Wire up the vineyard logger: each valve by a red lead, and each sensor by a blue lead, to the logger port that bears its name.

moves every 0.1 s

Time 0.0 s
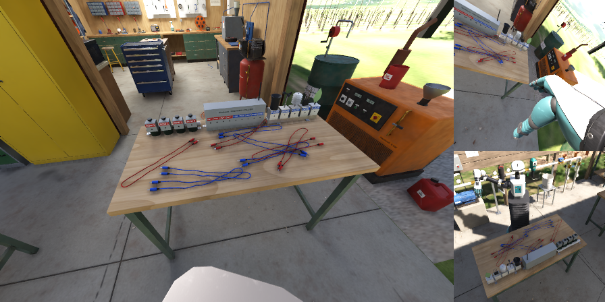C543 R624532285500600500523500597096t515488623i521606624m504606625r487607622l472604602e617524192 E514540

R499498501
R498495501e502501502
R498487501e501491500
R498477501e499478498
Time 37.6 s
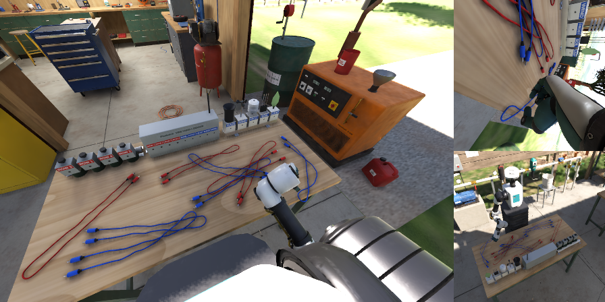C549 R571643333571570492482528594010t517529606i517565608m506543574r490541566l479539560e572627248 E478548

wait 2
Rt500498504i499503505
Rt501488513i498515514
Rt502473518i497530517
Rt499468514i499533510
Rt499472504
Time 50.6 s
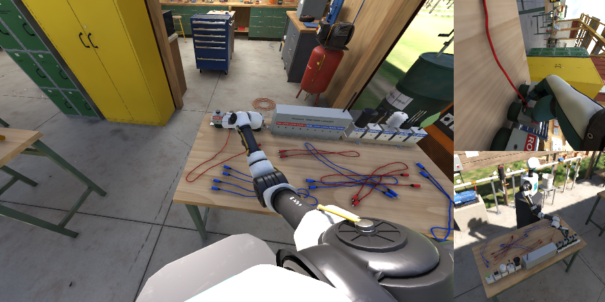C549 R505640423508570571401500511001t516535624i517557626m506545563r490543556l478542551e536610310 E478548

Rt503529487i504471485
R500498500i506471486
R500498502i506472486
R501498504
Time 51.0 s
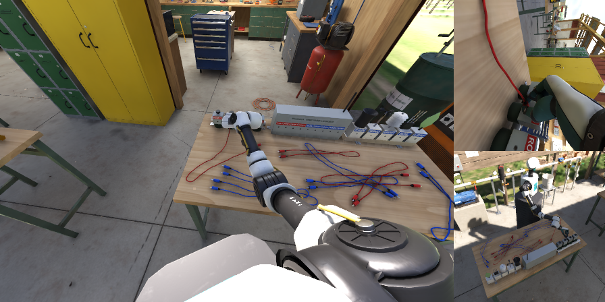C549 R505640423508570571401500511001t516535624i516557626m506545563r490543556l478542551e536610310 E478548

R501498506
R502498507
hold
R503497505
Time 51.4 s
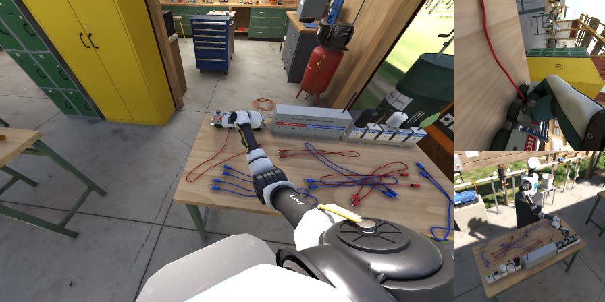C549 R505640425507570571401499511000t518536624i516557626m506545563r490543556l478542551e535608312 E478548

hold
Rt500528488i506471486
hold
R502498503
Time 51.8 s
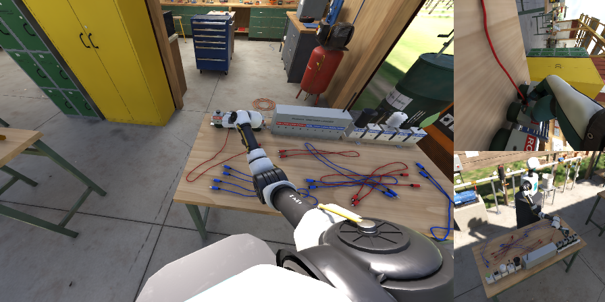C549 R505640425507570571401499511000t518536624i516557626m506545563r490543556l478542551e536608312 E478548

R500498500
R499498498t499516494i503483493
Rt500502500i500498500
R500498499500500499500t501498500i500502500
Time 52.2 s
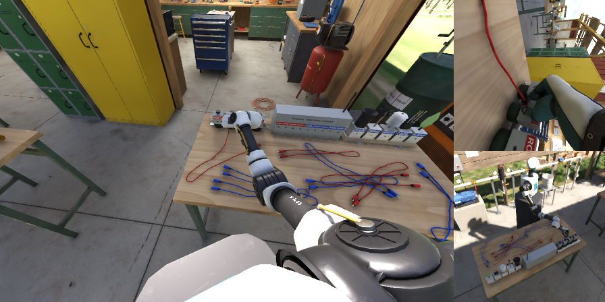C549 R505640424508570571401499511002t517534625i516559626m506545563r490543556l478542551e535609310 E478548

Rt501497500i500504500
Rt500494499i500506499m500500502r500499502l500499501
Rt498495499i499505499m500499505r500498503l500498503
Rt498498500m500499504r500497504l501498506
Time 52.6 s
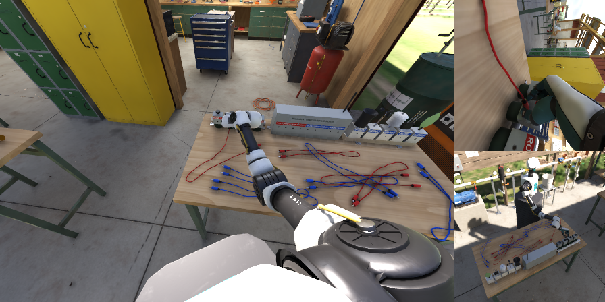C549 R505640424508570571401500511010t517529624i515564625m507544566r490542558l478540553e535609310 E478548

Rt498500500i499500500m500499507r500499506l500500504
R499499496501500500500i500499500m500500504r500500504l500500502
R499500493502501500500m500501504r500500502l500500502
R499501490504501500500m500500502r500500502
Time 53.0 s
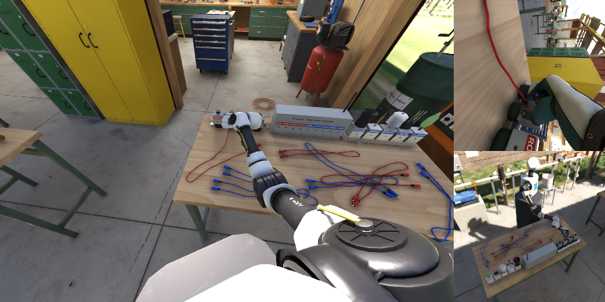C549 R505640422509569572401500512010t516529624i515564625m507544571r490541563l478540557e535610309 E478548

R500501489504501499500m500500502
R500501490504500499500m500500502r500500502l500500501
Rm500500502r500500502
hold
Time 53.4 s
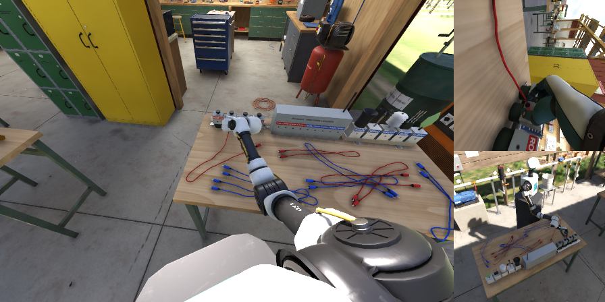C549 R505641420509565575401500512009t516529624i515564625m507543573r490541565l478540558e536614305 E478548

R499498499l501499501
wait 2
R498498499
R497498500t499504500i500496500
hold
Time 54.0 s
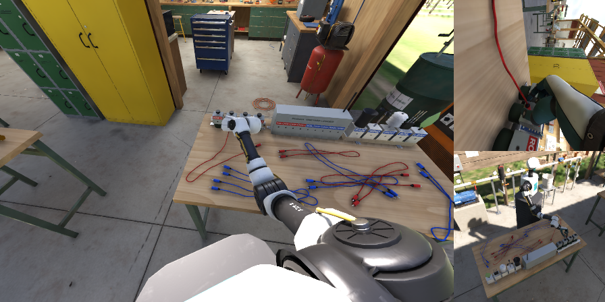C549 R504641420509565575401500512008t515530624i515563625m507543574r490541566l479539559e536614305 E478548

R499498500t500504500i501495500
Rt500504500i500495500
Ri500495500
Rt500504500i500495500
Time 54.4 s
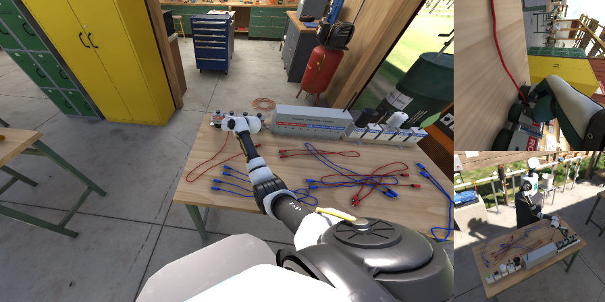C549 R504641421509565575401500512000t515535624i516557626m507543574r490541566l479539559e536613305 E478548

Rt500504500i501495500
Rt500504500i500499500
Rt500503499i501495498
Rt501508497i502490496m500500498r500500497l500501498
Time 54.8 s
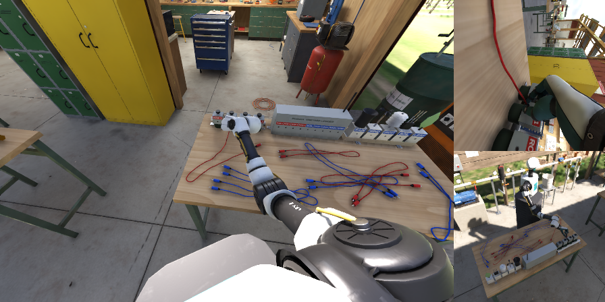C549 R504641421509565575401500512000t515537625i516555626m507543574r490541566l479539559e536613305 E478548

Rt501512495i502486494m500500497l501500497
R500497500t501514495i502485495m500500497
R501496500i502486495m500500497r500500497l501500498
R501496503t501513496m500500497l500500498
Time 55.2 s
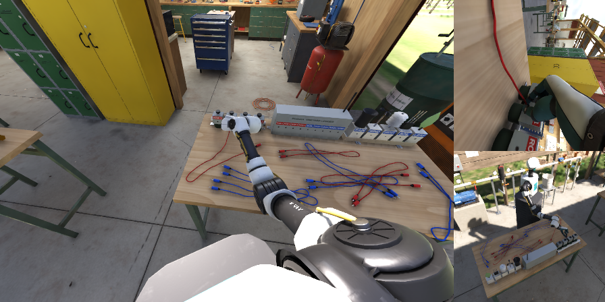C549 R504641421509566575401500512000t515537624i516554626m507544570r491540562l479539556e536613306 E478548

R502496506m500500497r500500497l500500498
R502497508m500500497r500500497l500500498
R503496510
R503496512m500500497r499501497l500501498
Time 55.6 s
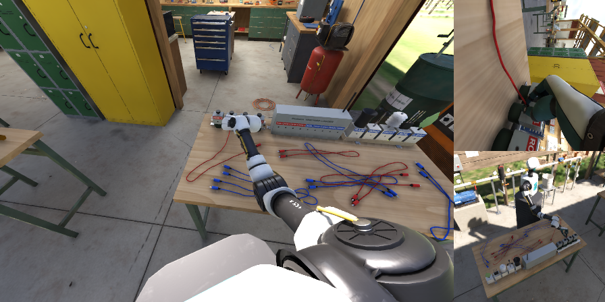C549 R505641423509566574401500512000t517537624i516553625m507544566r491540559l479539554e536612308 E478548

R504495514
hold
Rm500501498r500501498l500501499
R504497510
hold
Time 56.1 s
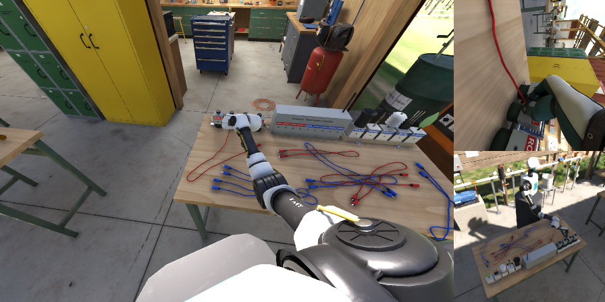C549 R505641424508567574401500512000t517537624i516553625m507545563r490542556l478541552e536611310 E478548

hold
R501498503t499516494i502485494r500501499l500501499
R499498497i503485494r500501500
R499498497t499511496i502491496m500500502r500500501l500500501
R499498498t499501499i500502499m500497504r500498506l501498506
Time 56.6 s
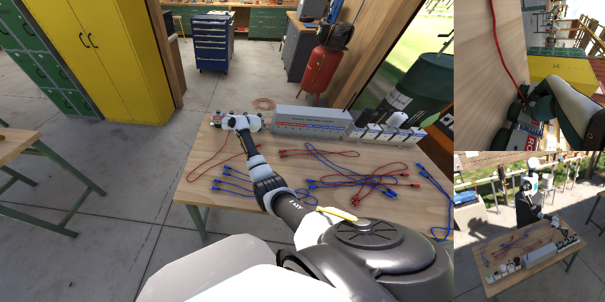C549 R505641422509566575401500512000t516537624i517554626m507545564r490542556l478542551e536612307 E478548

R499498498t499493500i498509500m500498508r500497506l501498507
Rt499492500i498510500m500500506r500499507l500499504
Rt498492500i498509500m499500504l500500502
Rt499497500i499504500m499500502r500501503l500500502
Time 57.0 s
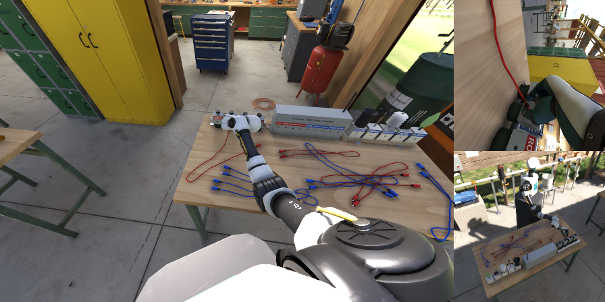C549 R504641422509565575401500512008t515530624i515564625m507543571r490540564l478540557e536612307 E478548

Ri500501500m500500502r500500502
R499497497m500500502
R501491490500501500500m500501502l500499501
R504485481500504500500
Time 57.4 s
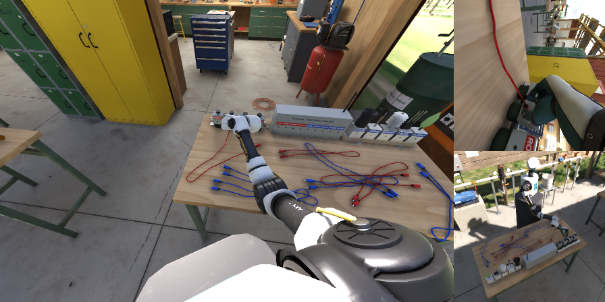C549 R505639420510566575401500513010t515529624i515565625m506543574r490540566l478539559e536613306 E478548

R513485472499511500500
R522490467499518500500l501500500
R530495466498524500500
R534498467499528501500
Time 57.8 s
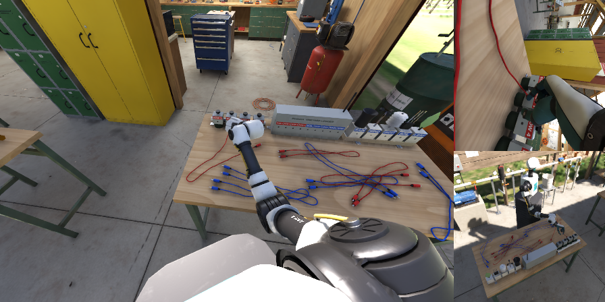C549 R514636408527567569407500536010t515529624i515565625m506544574r490540566l479539560e538621295 E478548

R535500468498529501500
R535502468498529501500
R536503470499528500500
R535507474499526500500
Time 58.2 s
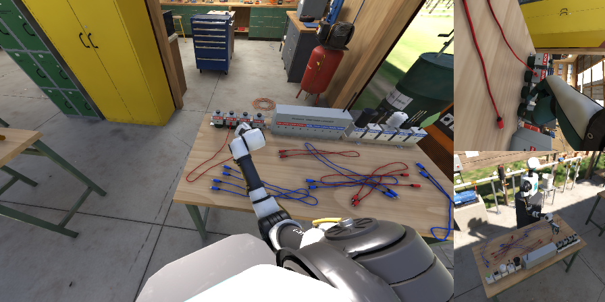C549 R529638396549569554426500568010t515529624i515565625m506544574r490540566l479539560e540627284 E478548

R530513483499519500500
R523518493499511500500
R513515499
hold
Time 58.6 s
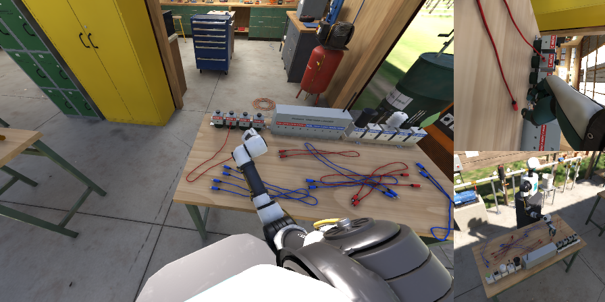C549 R537644394555570546436500577010t515529624i515565625m506544574r490540566l479539560e543628280 E478548

R499500499
hold
hold
hold
R503504503500505500500
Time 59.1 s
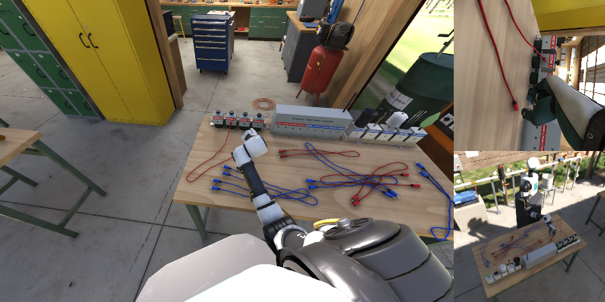C549 R537644393555570546436500577010t515529624i515565625m506544574r490540566l479539560e543628280 E478548

R506510507500509500500
R508514510501511500500
R507513510501510500500
R506514506500507500500
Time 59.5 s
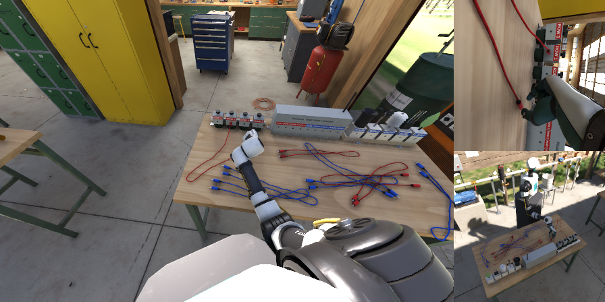C549 R540648396560570540445500583010t515529624i515565625m506544574r490540566l479539560e541627283 E478548

R504513503
R502511500
R501506499t500504500i500496500
R500502499
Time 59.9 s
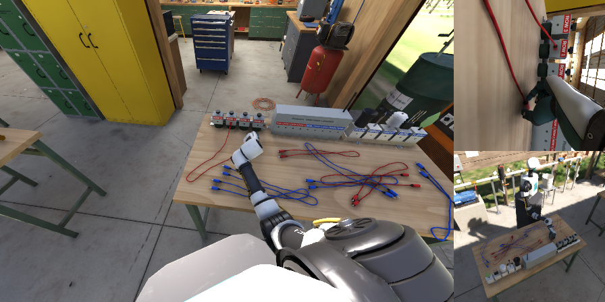C549 R541654397562570537449500586009t515530624i515564625m506544574r490540566l479539560e541627283 E478548

R499500499i500496500
Rt501503500i501495500
Rt501503500i501494500
Ri501494500
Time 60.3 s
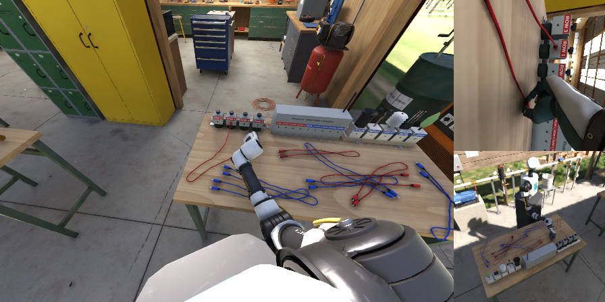C549 R541654398562570537449500586003t515534624i515561626m506544574r490540566l479539560e541627283 E478548

Rt500499500i501494499
Rt500505498i501492497m500500499r500500499
Rt501512496i502486495m500500497r500500497l500500497
Rt502517494i503483493
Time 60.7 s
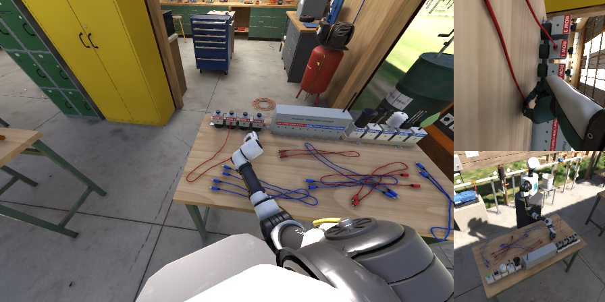C549 R541654398562570537449500586002t515534624i516559626m506544573r490540565l479539559e541627283 E478548

Ri503484494m500500497r500500497
Rm500500497r500500497l501501498
Ri503484494m500500497r500500497l501501498
R500499498m500500497r500500497l501501498
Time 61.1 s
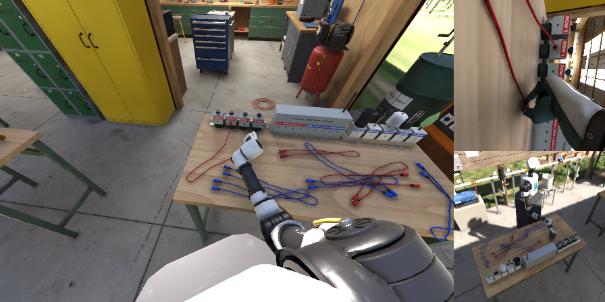C549 R541654398562569537449500586001t515535623i516558626m506544570r490540562l479540556e541627283 E478548

R500498498m500500497r500500497l500500498
R500494498
R500489500m500500497r500501497l500500498
R502479505t501510497i501489496m500500497l500501498
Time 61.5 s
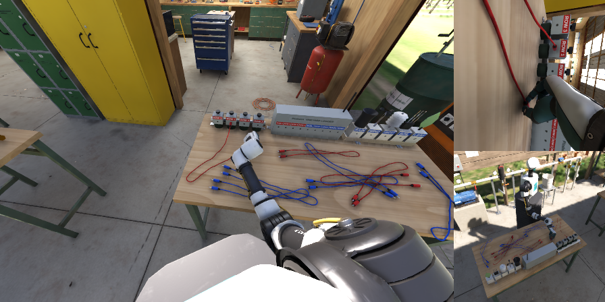C549 R541652397562570537449500586001t515535624i516558626m506544566r491540558l479540553e541627283 E478548

R506472512t501506499i501493498
R519472522500499499500i501493498m500501498r499501499
R533477529500497499500t501507498r499502500
R545484522499491499500
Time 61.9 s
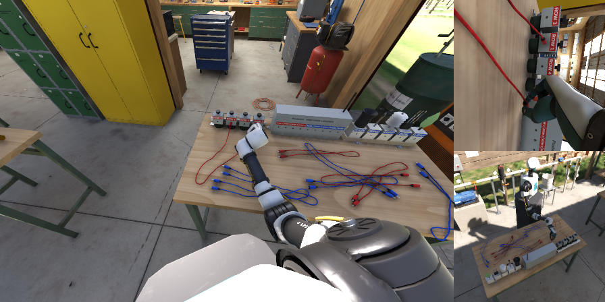C549 R548643405562569538447501585002t516534624i516559626m506545563r490542557l479541552e546623291 E478548

R549487507499485500500t501508497i501492497
R549489491499480499500t501508498
R546490482499479499500
R543492476499478499500t501509497i501490497r500500499
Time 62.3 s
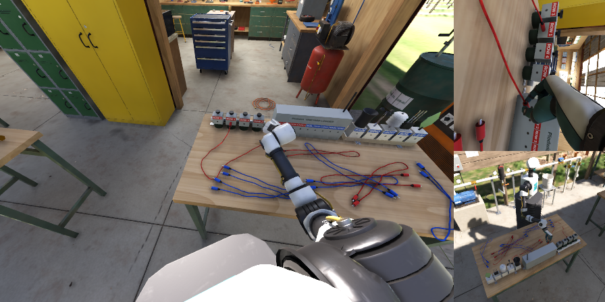C549 R566640405553569550429503571002t516534624i516558625m506545563r490543557l479541552e572618289 E478548

R538493473499477499500t501511496i502489496
R533494473498476498500t501513496i502487496l500501499
R527495476498475498500t501514496i502485495
R516498485498477499500t501515495i502484494
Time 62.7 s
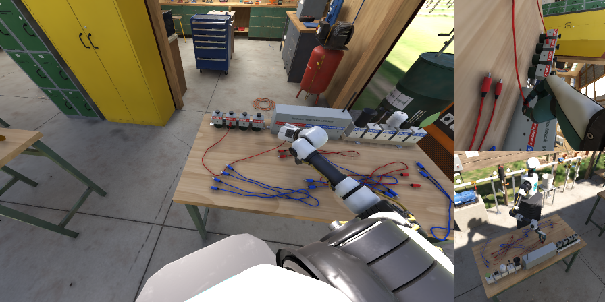C549 R578638397537569563411506545002t516535624i516558626m506545563r490543556l478542551e603597281 E478548

R506500495499480499500
R495501508499483499500
R487502518499484499500t501513496i502486495
R481503528500486499500t500508497i501491497m500500499
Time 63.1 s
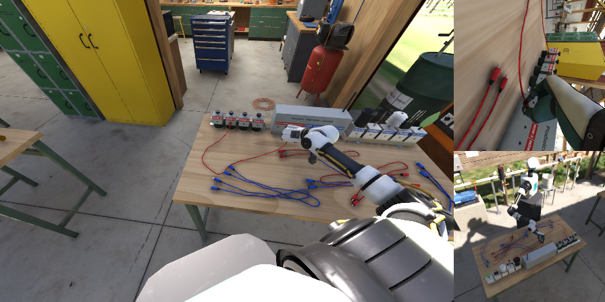C549 R578639399522569569403508523001t516535624i516558626m506545563r490543556l478542551e606591284 E478548

R480504533500489499500t500506498i501493498
R484503532m500500501
R488501526500497499500l500499501
R494500515t500509497i501491497m500500501
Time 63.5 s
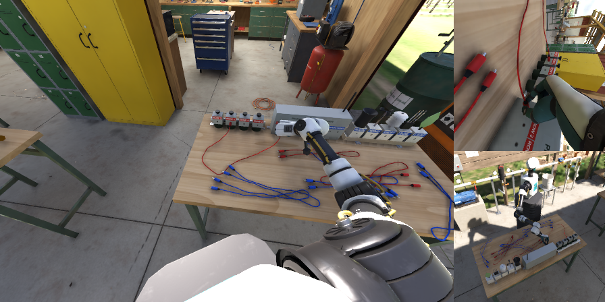C549 R572640410515569571401509513002t516535624i516559626m507545563r490543556l478542551e590601295 E478548

R498498505500500500500t500507498i501493498
hold
Rr500500501
hold
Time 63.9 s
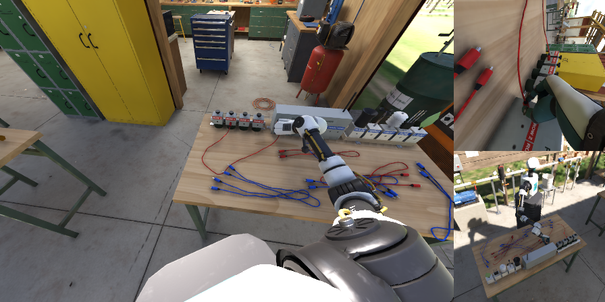C549 R572640412515569571401509512002t516535624i516559626m507545564r490543556l478541552e588601298 E478548

R499498499
Rt500508498i501491497l501500500
R499498501500499500500t501512497i502488496
R499497503500498500500t501512496i502487495r500500499
R499497504t500513496m500500499l500501499
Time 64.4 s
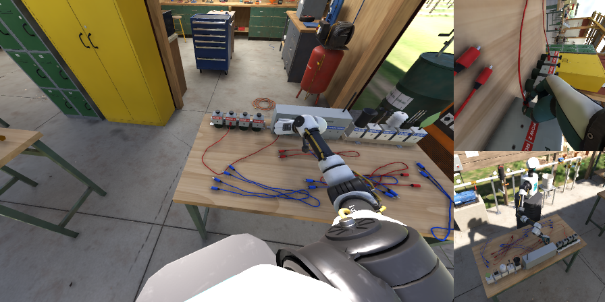C549 R572640413514569571401509511002t516535624i516559626m507545564r490543557l478541552e587601299 E478548

R499498504r500501499
R500498503i502487496
R500498503
R500497502
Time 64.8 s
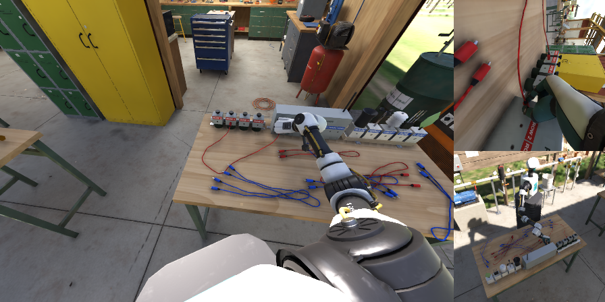C549 R572640415514569571401509511001t515536624i516559626m507545563r490543556l478542551e586601300 E478548

Rt501513496i503485495
Rt501516494i503482493
Rt502519493i504479492
Rt502522491i504477490
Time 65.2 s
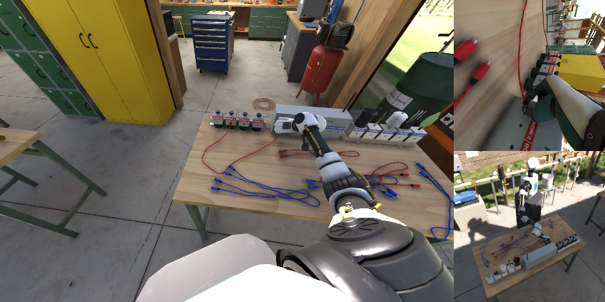C549 R572640415514569571401509511001t516536624i517559626m507545563r490543556l478542551e585601301 E478548

R500498501t502525489i504473487
R500498502t502523491i501476489
R501498505t503525489i505474488
R502498506t503526488i506473487
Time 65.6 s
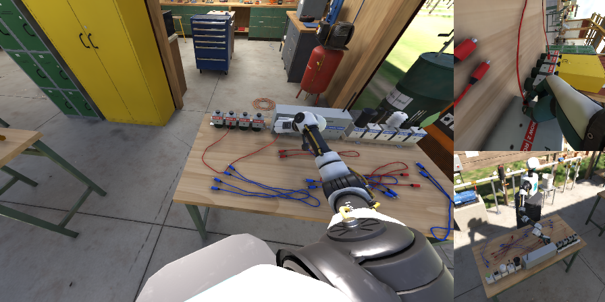C549 R572640416513569571401508510001t516536624i516558626m507545563r490543556l478542551e585600302 E478548

R502498506i505473487
R502498505
hold
hold
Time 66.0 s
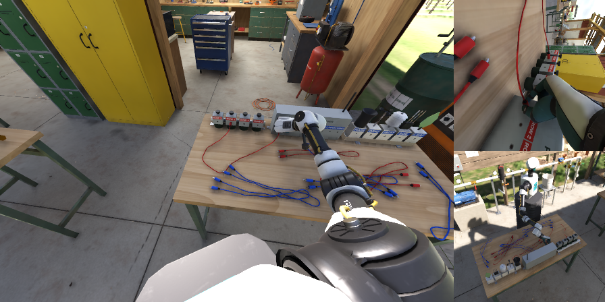C549 R572640417513570571401508510000t517537623i517558626m507545563r490543556l478542551e584600304 E478548

R500498501
R499498498t501519493i503478491
R499498498t500507498i501492498
Rt501499500i501501500
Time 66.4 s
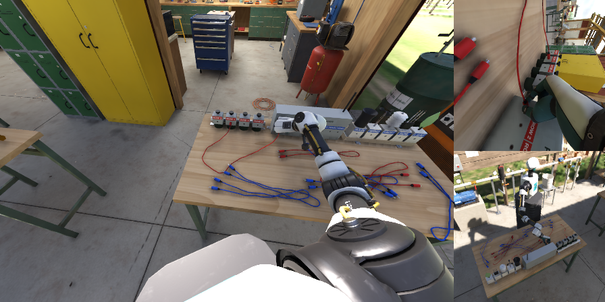C549 R572640416513569571401509510001t516536624i516559626m507545563r490543556l478542551e585600302 E478548

R499498499t501497500i501503500
Rt501496500i500505500
hold
Rt500498500m500500501r500499501l500500501
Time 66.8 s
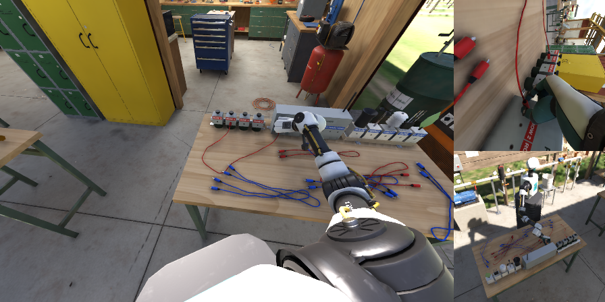C549 R572640416514569571401509511007t517532624i517564626m507545563r490543556l478542551e585601302 E478548

Rt499499500i499501499m500499505r500498503l501498503
Rt498499500i499500499m500499506r500496505l501497504
R499499495501500499500t498498500r500498506l500499503
R499500491503501499500m500498505r500500504l500499502
